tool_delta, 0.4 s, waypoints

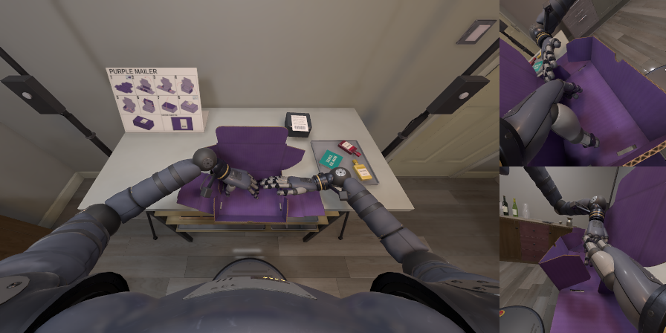R 121 587 254, -56 73 -39, -83 -48 30, 30, tips 55 104 74, 27 143 97, 5 153 102, -18 145 97, -39 125 83. L -30 598 289, 2 100 -5, -100 3 4, 96, tips 14 8 123, 21 -106 124, 3 -99 128, -12 -107 122, -28 -104 102. Base. Head 0 54. Camera 919, 0 81 58, 100 0 0

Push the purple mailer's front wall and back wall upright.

R502496507500502502501t501500499i500500500m500500500r500500500l498497503 L539488439504497497501t501503500i500500500m501492497r500500500 B500500500 E499500
